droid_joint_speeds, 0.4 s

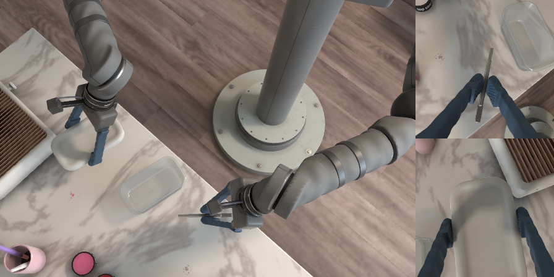R joints 51 70 -58 109 -164 99 49, 549 -487 904, 38 -33 -86, -66 -75 0, 100. L joints 66 1 -64 60 -134 80 -46, 650 -151 899, 16 -51 -84, -95 -30 0, 6. Camera 794 -124 1818, -33 -7 -94, -23 97 1

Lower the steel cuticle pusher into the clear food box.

[0.03, 0.01, -0.04, 0.00, 0.01, -0.01, 0.02, 0.27, 0.09, -0.42, -0.40, -0.07, -0.45, -0.17, 1.42, 0.96]
